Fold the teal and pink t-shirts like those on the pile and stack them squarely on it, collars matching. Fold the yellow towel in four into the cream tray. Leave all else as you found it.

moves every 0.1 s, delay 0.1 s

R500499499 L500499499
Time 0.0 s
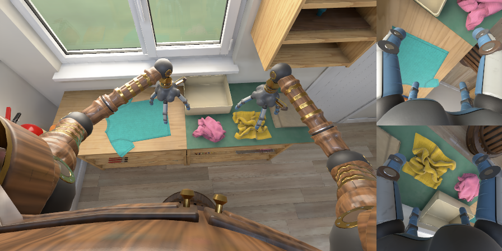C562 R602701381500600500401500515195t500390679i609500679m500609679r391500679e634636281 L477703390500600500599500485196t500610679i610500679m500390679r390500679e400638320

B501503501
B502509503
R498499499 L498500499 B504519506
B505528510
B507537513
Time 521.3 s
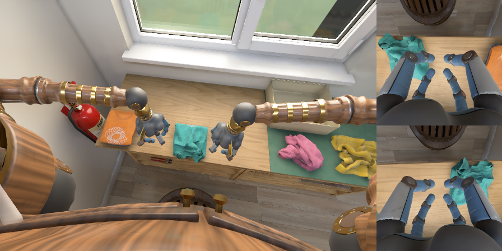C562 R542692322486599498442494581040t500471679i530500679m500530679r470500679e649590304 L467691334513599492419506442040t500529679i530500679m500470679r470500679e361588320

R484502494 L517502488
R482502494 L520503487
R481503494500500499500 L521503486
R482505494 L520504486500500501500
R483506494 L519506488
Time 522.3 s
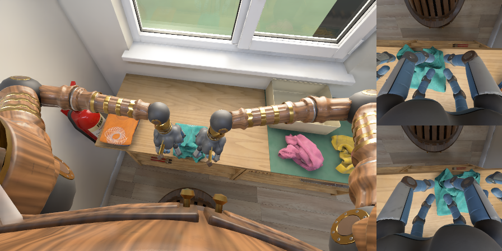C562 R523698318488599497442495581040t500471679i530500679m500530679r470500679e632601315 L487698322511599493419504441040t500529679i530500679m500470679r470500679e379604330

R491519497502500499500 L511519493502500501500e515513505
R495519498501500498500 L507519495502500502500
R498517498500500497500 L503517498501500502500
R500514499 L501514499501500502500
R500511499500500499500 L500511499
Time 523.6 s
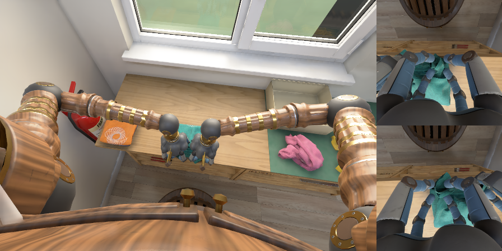C562 R521710318492600498442497581040t500471679i530500679m500530679r470500679e625609316 L490710320506600495419502442040t500529679i530500679m500470679r470500679e386612332

Rt500505500m500495500r506500500 Lt500496500i495500500r504500500
Rt500505500i495500500m500494500r506500500 Lt500496500i494500500m500505500r505500500
R501500499t500505500i495500500m500494500r506500500 Lt500496500i494500500m500505500r505500500
Rt500505500i495500500m500494500r506500500 Lt500496500i494500500m500505500r505500500
Rt500505500i494500500m500494499r506500499 Lt500496501i494500500m500506500r505500500
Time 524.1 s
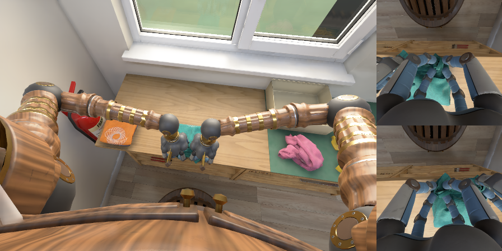C562 R521710318492600498442497581026t500478679i524500679m500523679r477500679e625609316 L490710320506600495419502442028t500524679i523500679m500476679r476500679e386612332

Rt500505500i494500500m500493499r506500499 Lt500496501i494500500m500506500r505500500
Rt500505500i494500500m500494500r506500500 Lt500495500i493500499m500506499r505500500
Rt500505500i494500499m500494500r505500500 Lt500494499i493500499m500507499r506500500
Rt500505500i493500499m500493499r506500500 Lt500494500i493499499m500507499r506500500
Rt500506500i493500499m500492499r507500499 Lt500495500i493499499m500507499r506500499
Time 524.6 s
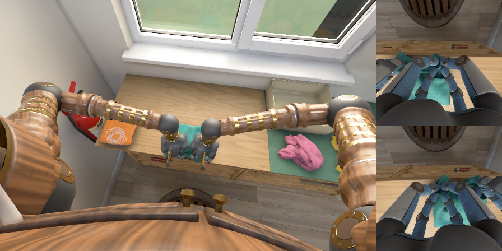C562 R521710318492600498442497581010t500486679i516500680m500516680r485500680e625609316 L490710320506600495419502442014t500515679i515501680m500482680r483500680e386612332

Rt500507499i493500499m500497498r508500499 Lt500494499i492499498m500504498r507500499
Ri492500498r504500498 Lt500493499i491499499r507500499
Rt500506497i494500497m500493497r507499497 Lt500492499i496500498r507500499
Rt500515491i481500488m500478489r521499488 Lt500498499r509500501
Rt500524484i468500477m500465478r534499477 Lr509500500
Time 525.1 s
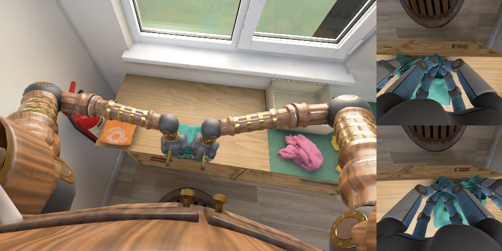C562 R521710318492600498442497581009t500488681i514500681m500516681r486501681e625609317 L490710320506600495419502442009t500511681i513499683m500482681r488500681e386612332

Rt500530479i460500469m500458469r542499468 Lt500491495i487500493m500510495r514500494
Lt500480489i472499484m500524486r525500481
Lt500472482i460499472m500535475r537500468
Lt500470480i457500467m500539471r541501463
Lr541501465
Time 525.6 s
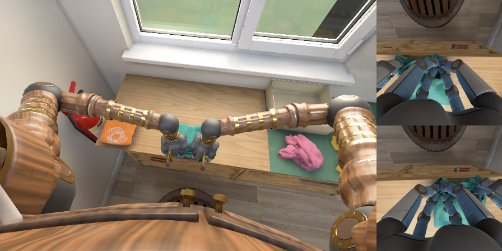C562 R521710318492600498442497581004t500490680i513500680m500513680r488501681e625609317 L490710320506600495419502442005t500509679i511500681m500484679r491499682e386612332

Lr540501466
hold
L500500500
R500500500
hold
Lr540502467
hold
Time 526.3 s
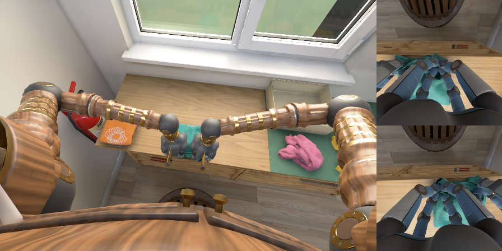C562 R521710318492600498442497581004t500490680i513500680m500513680r488500681e625609317 L490710321506600495419502442004t500508679i511500681m500484679r491498681e386612332

hold
L501500500
hold
R501500500
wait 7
R501496499501499500500 L499496500500501499500
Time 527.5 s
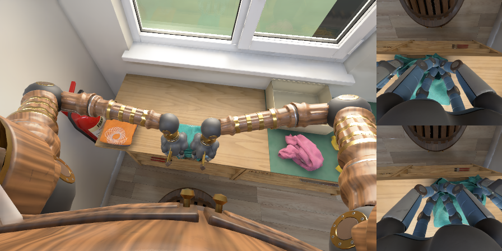C562 R521710318492600498442497581004t500490680i513500680m500513680r488500681e625609317 L490710321506600495419502442004t500508679i511500681m500484679r491498681e386612332

R501492499501497501500 L499492500501503499500
R501488500501495502500 L499488501501505498500
R502485501501494502500 L498485503500506498500
R503483502501491502500e506481505 L498482504500508498500
R502482502501489502500e505478507 L499481505501511497500
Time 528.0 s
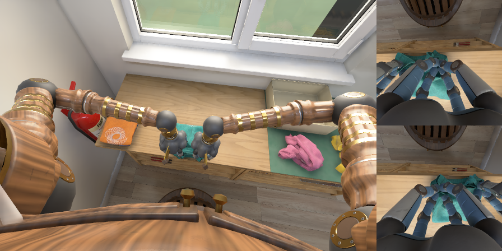C562 R521705319490600499437495577004t500490680i513500680m500513680r488500681e628605317 L490705322509599495415505447004t500508679i511500681m500484679r491498681e384607333

R502481504502488502500 L499480507501513497500
R502480505502487502500 L500480508501513498500
R502481507502487502500 L500481508501513498500
R503482508502486502500 L501482509501513497500
R503483508502486502500 L500483510502513497500
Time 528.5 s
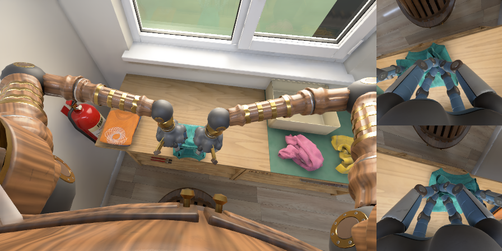C562 R522694322486599500419489558003t500490680i513499680m500513680r488500681e631590320 L489693327513599494405510471004t500508679i511500681m500484679r491498681e381592338

R502484508502487501500 L500484510502513498500
R502486508502487501500e500478506 L501486509502513499500e502477509
R502488508502486501500 L501488510502513499500e504478509
R502489509502485500500 L501488510502513499500e505479508
R502489509503485499500 L501489509502513500500
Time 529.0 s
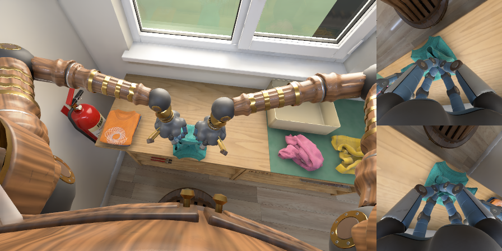C562 R523686327485599500407486534003t500490680i513499680m501513680r489500680e631579323 L490686333514599494401514496003t500507679i511500681m500484679r491498681e382580342

R502490508503485499500 L500490509503513500500
R502490508503484499500 L500490510503513500500
R503490509503484499500 L501490510502513500500
R503491510502485499500 L501491511502513500500
R503492510502485499500e495481505 L501492511503513500500
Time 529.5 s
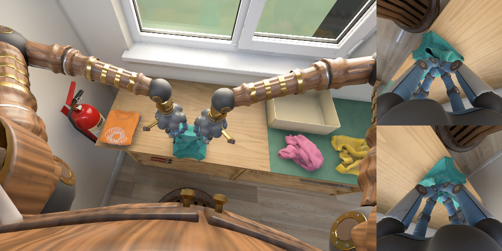C562 R524681333486599501401486504003t500491679i513499680m500513680r488500680e629569326 L490680339514599495404514522003t500507679i511500681m500484679r491497681e384571345

R503493511503485499500 L501492511503513500500
R503493511503485499500 L501493510503513501500
R502494511503485499500 L500494510503512501500i459501468
R502495510503486499500 L500496510502511500500
R503496509502487499500 L500497509502511500500
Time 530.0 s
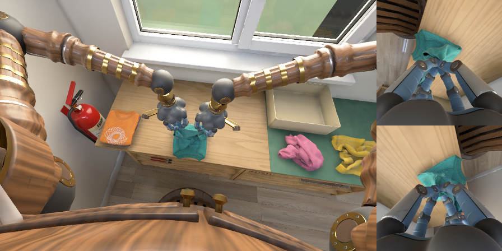C562 R525677339488599502403488478002t500491679i513499680m500513680r488501680e626562328 L491677344512599497411512543003t500506678i511498681m499483680r491496680e387565347

R503497507502490499500 L500498508502509500500
R503499505501493500500 L499498506502506500500e506492503
R502500502501496500500 L499499502501503501500e504494503
hold
hold
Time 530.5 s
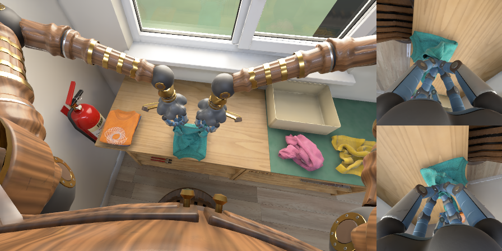C562 R525676343488599502408490462002t500491679i513499680m500513680r488501681e625559328 L491675348512599497418512556003t500506678i511498681m498483680r491496680e388561348

hold
hold
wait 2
R503496503500499500500 L500496503501501500500
R503492508501499499500e498491501 L501492507502502500500
R503489511502499499500e498488501 L501489509502502500500
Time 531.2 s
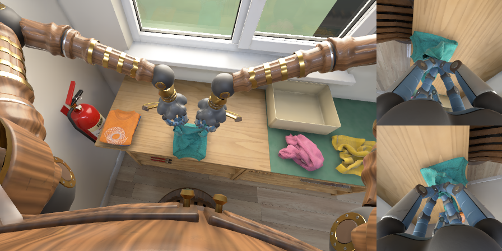C562 R525675344488599503408490461002t500491679i513499680m500513680r488501681e626559328 L492675349513599498419512557003t500506678i511498681m498483680r491496680e388561348

R503488511503499499500 L502489509503503500500
R503490509503498499500 L502490507504504500500
R503493505503498499500 L502493503504505500500
R501497498502498500500 L500497497t500475482
R500501491501498500500 L499501491501502500500
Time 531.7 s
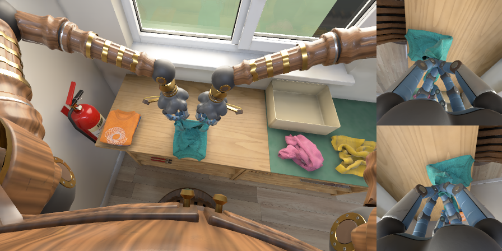C562 R526671350489599507409493458002t500491679i513499680m500513680r488501681e625554329 L493670353513599502423509563002t500505678i511498681m497484680r491496680e389557348

R500505485501498500500 L498505485501502500500
R499507480 L497508480501502501500
R499509476501499499500e498507502 L496509477501501501500
R499511476501498499500e496507503 L496510476501501500500
R498511479501498500500 L496511479501501500500
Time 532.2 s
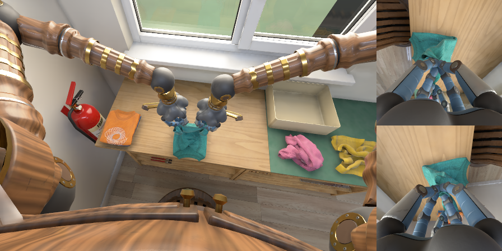C562 R524674341489599509411494455002t500491679i513499680m500513680r488501681e624557329 L492673344513599504426507566002t500505678i511498681m497484680r491496680e388561348

R499511481 L496511481501501501500
R500512483500499499500 L498512483501501501500
R500513484 L498513484
R500514484501499499500 L498514485500501501500
R500514485501499499500 L498514485501501501500
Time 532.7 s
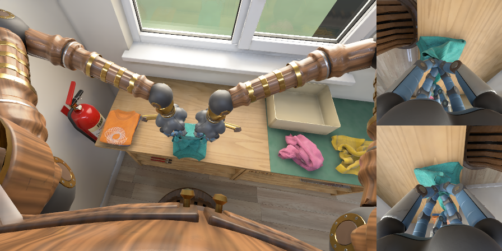C562 R523680333490599509412495453002t500491679i513499680m500513680r488501681e623562330 L491679336513599505427506568002t500505678i511498681m497484680r491496680e388567348

R501515486 L498515486
R501516486500499499500 L498516487501501501500e504514501
R500517487 L498517487e505514501
R500517488501499499500 L498517488e503514500
R501517488 L498517489500500501500
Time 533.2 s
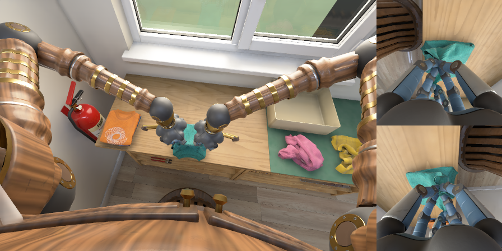C562 R523689326491599510413497451002t500491679i513499680m500513680r488501681e620573331 L490689329513599506428505570002t500505678i511498681m497484680r491496680e390577348

R501517489500499499500 L498516489501501501500
R501517490 L499516489501501501500
R501517490e494512501 L498517490
R501517490500500499500 L498518491500500501500
R501517491 L498518492500500502500
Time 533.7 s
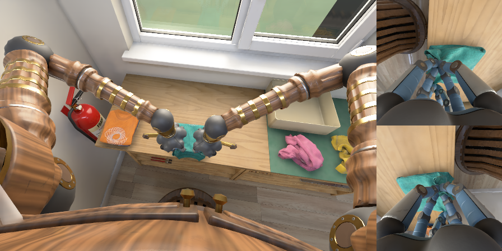C562 R522698321492599510413498450002t500491679i513499680m500513680r488501681e617580332 L490698324512599506429504571002t500505678i511498681m497484680r491496680e392585347

R502517492500499499500 L499517493
R502516494 L499515493
R502512495 L499512495
R502509495500500499500 L499509496501501501500
L499505497
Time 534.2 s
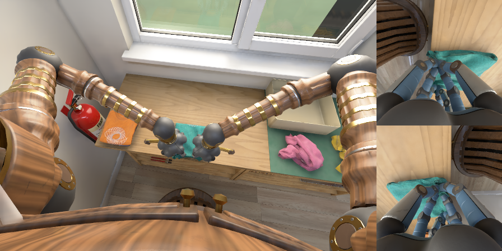C562 R522706318492599510414499449002t500491679i513499680m500513680r488501681e616586331 L490706322511599507430503571002t500505678i511498681m497484680r491496680e394591347

L499502498
R502501498
hold
Rt500526482m500460470r540499469 Lt500476482i460502469r539504469
Rt500516488i473501480m500472480r528499479 L499501498t500487489i472502479m503527481r525504481
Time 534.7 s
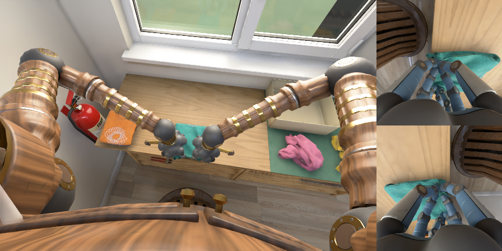C562 R522707318493599510414499449002t500491679i513499680m500513680r488501681e615587331 L490707321510599507430502572002t500505678i511498681m497484680r491496680e394592347

R501501498t500494498i497501493m500496493r503499493 Lt500508498i498502492m503505493r501504492
R501502497t500481500i515501498m500514498r484499498 L499502498t500516500i520502501m504488499r480503500
R502502497t500481501i517501500m500517500r481500500 L499502497t500517502i521501500m504484501r477502501
R501501497t500483501i517500502m502518501r481501502 Lt500516502i519500501m504484502r483501502
Rt500494500i507500501m501508501r492500501 L500500497i507500500m501493501
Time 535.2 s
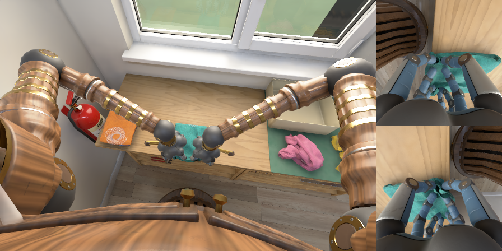C562 R523708318493599510414499449033t500473679i526500678m499526678r474500678e615587331 L489707321510599507430502572030t500523678i527500679m500473678r473500679e394592346

R500500498m500502500r499500500 Li501500500m500499500
R500500498t500501500i499500500 L500499498i498500500
R500500497t500507497i491500496m500491496r509500496 L500499497
Rt500512495i483500492m500483492r517500492
R500499498t500512494i482500491m500482491r518500491
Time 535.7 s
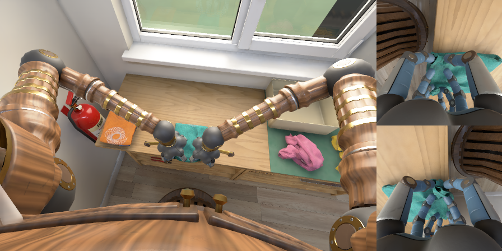C562 R522708317493599510414499449027t500476676i522500675m500523675r478500675e615588331 L489707320510599507430502571040t500529678i530500679m500470678r470500679e394593346

R500499498t500507497i490500495m500490495r510500495 L501500498
R500500498t500500501i500500501m500500501r500500501 L501500497
R500499497t500497503i504500504m500505504r495500504 L500499497
R501495498500499500500t500496503i506500504m500506504r494500504 L500495498499500500500
R501491499499498500500i505500503m500506503r494500503 L500491499499501500500
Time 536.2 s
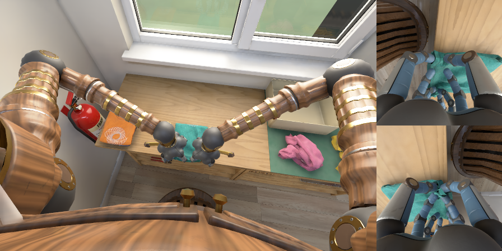C562 R522707316493599510414499449021t500479676i518500675m500519674r482500674e615587331 L489707319510599506430502571040t500529678i530500679m500470678r470500679e394592346

R501486499498498500500t500498502i504500503m500504503r496500503 L499486500498502500500
R502482499497497501500t500498501i504500502m500503502r497500502 L498482501497503501500
R505481502497494501500m500502502r498500502 L497481503497505501500
R507483504497492500500t500499501i502500501 L496482505496506501500
R507487504497493500500t500494502i506500502m500506502r493500502 L496487506497505501500
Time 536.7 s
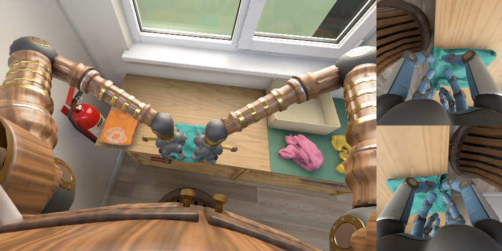C562 R524699317492600505419496441029t500476678i524500677m500524678r477500678e617576332 L488698321509600501435505576040t500529678i530500679m500470678r470500679e393581349

R505491503498495500500t500495501 L497492505498503500500
R503496501e499488502 L498495502
R501498500499499500500t500499500i502500500e499494501
Re501498500
hold
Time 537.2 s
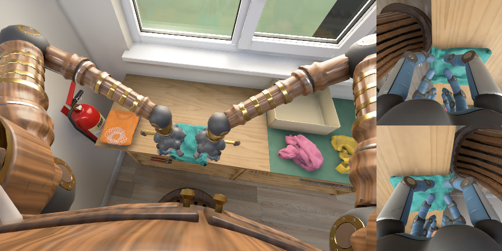C562 R525696318492600502422495437039t500471679i529500679m500530679r470500679e618571333 L487696322509600498438507578040t500529678i530500679m500470678r470500679e393577349

hold
hold
hold
R499502495501501500500t500499500i501500500m500501500r499500500 L500502496501501500500t500503500i502500500m500498500r498500500
R498505492502501500500t500494500i506500500m500506500r494500500 L500504493502501500500t500507500i506500500m500494500r494500500
R498508489504501500500t500494500i506500500 L499507490503501500500r495500500
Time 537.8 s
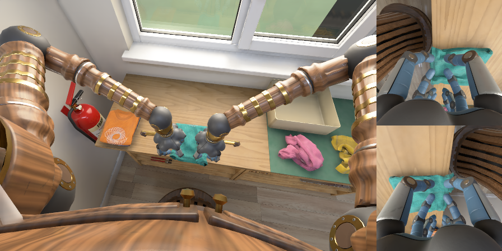C562 R525698317492600503422495438043t500469679i531500679m500531679r469500679e618574332 L486697321509600500438506578045t500533678i532500679m500468678r468500679e393578349

R498510488505501499500 L498511488504500500500
R499513490504501499500 L499513490504500500500
R499514495 L500513494503501500500
R500514497501500499500 L500514497
R501515499 L500515499
